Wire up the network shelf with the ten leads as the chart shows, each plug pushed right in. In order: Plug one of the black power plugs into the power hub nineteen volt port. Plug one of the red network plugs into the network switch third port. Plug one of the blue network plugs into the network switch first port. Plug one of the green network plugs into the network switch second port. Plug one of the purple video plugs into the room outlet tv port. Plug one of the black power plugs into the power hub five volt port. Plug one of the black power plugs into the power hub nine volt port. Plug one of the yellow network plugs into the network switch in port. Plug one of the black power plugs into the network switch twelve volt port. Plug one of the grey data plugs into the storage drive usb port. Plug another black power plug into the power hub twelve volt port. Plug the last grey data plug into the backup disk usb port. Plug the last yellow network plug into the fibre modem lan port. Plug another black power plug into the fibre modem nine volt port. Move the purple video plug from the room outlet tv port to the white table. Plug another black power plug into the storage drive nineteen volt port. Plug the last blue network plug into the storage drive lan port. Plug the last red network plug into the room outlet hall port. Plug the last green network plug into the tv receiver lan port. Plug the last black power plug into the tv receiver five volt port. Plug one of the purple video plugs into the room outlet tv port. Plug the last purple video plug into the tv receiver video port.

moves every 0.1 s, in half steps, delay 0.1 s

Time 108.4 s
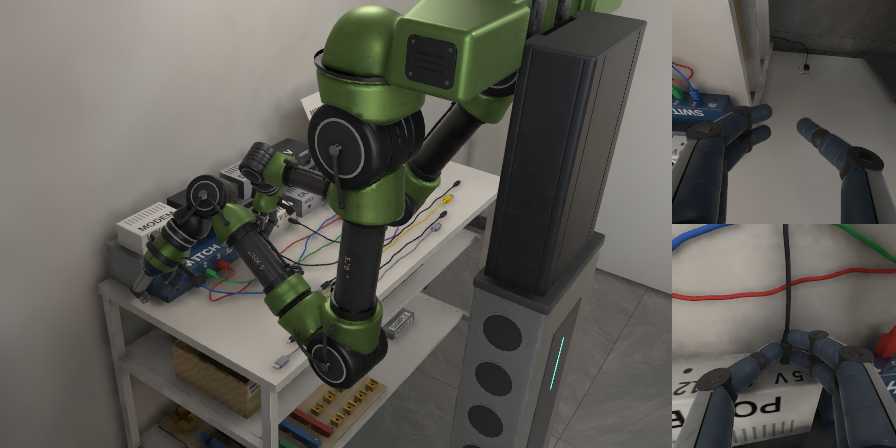C531 R463737625484598488454482413005t500491644i512512646m488512647e540677576 L424698516466590526440500420024t500521645i512480647m488480647e512689468

R478498515
R476498517
R500502502500500500500
R500498500502500502500
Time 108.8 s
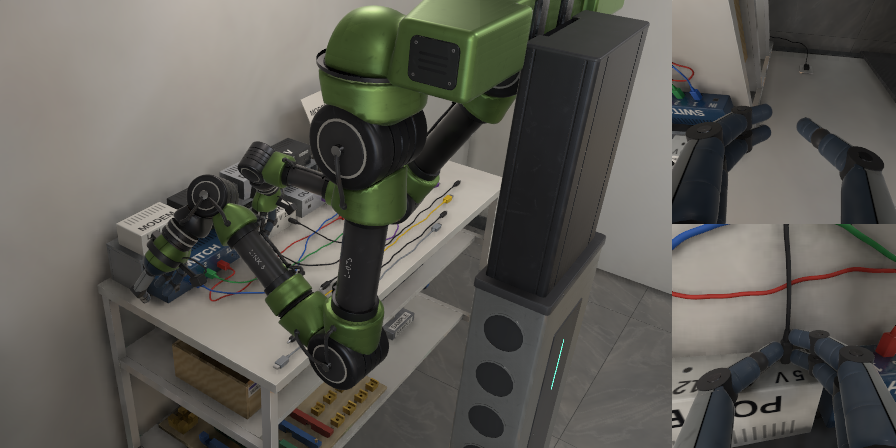C531 R463737625485598488454482413005t500491643i512513646m488512647e539676576 L424697516466590526440500420024t500521645i512480647m488480647e512689468

hold
hold
hold
hold
